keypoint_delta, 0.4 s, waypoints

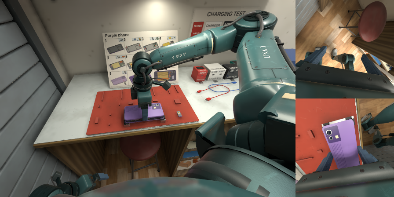R -18 376 348, 0 100 -1, 15 -1 -99, 76. L -220 601 121, 24 92 31, 72 -38 58, 110. Base. Head -37 42. Camera 1290, 0 67 75, 100 0 0

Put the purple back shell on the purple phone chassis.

R500508501500500496500500505 L500500500 B500500500 E500500
